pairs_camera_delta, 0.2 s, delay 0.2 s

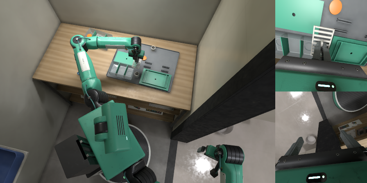R 375 333 855, 1 39 92, -90 -40 18, 110. L -6 -240 1296, 2 39 92, 96 24 -12, 5. Base. Camera 2014, -1 -39 -92

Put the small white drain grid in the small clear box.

R: position x=+0 y=+0 z=+0 | L: position x=-94 y=+30 z=+0 rotation rx=-0.2 ry=-0.1 rz=+0.8 grip=-5 | base forward=+0 left=+0 turn_left=+0.0
